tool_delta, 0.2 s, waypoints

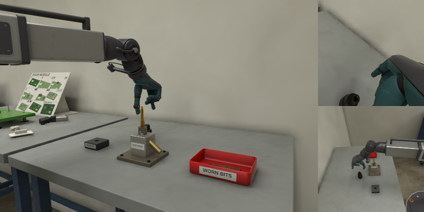R -49 135 809, 0 100 0, 58 0 81, 49, tips 15 2 122, 16 93 122, 6 40 94, -8 31 78, -18 32 70. Base. Camera 264, 0 16 99, 100 2 0

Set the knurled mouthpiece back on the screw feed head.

R500500500500500500538t500489499i506510498m500551529r500500499l500500501 B500500500
